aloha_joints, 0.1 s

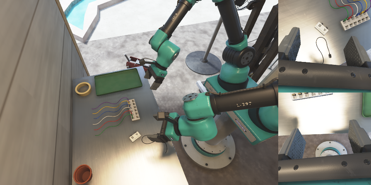R joints 2 23 113 138 -17 33, 592 -210 146, 51 8 -86, -3 -99 -11, 83. L joints -17 33 101 40 4 112, 686 55 189, 64 -48 -60, -61 -79 -2, 84. Camera 823 278 774, -19 -57 -80, -94 34 -2
[-0.296, 0.575, 1.757, 0.693, 0.072, 1.961, 0.90, 0.035, 0.402, 1.964, 2.408, -0.300, 0.584, 0.89]

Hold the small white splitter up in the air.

[-0.259, 0.658, 1.632, 0.764, 0.246, 1.773, 0.80, -0.041, 0.463, 1.878, 2.505, -0.490, 0.618, 0.46]
